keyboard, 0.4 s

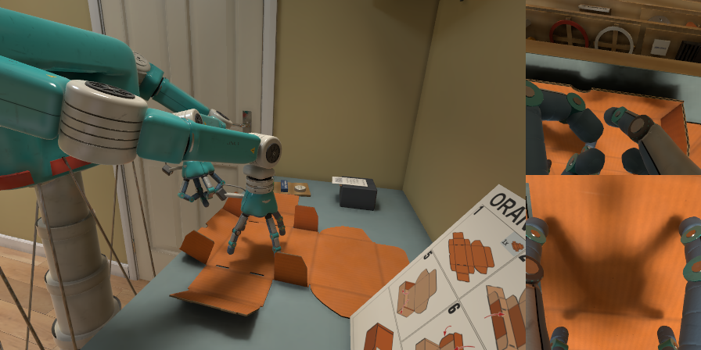R -2 336 552, 0 100 0, 82 0 58, 126, tips 0 -72 123, 73 0 123, 0 72 124, -73 0 123. L -147 297 668, 22 97 -14, -55 24 80, 4, tips 0 -1 123, 19 0 91, 0 -19 91, -19 0 91. Base. Camera 373, 1 30 95, 100 -2 0

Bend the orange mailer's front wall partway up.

R> d3 f14 e5 x1 L> a10 f2 s2
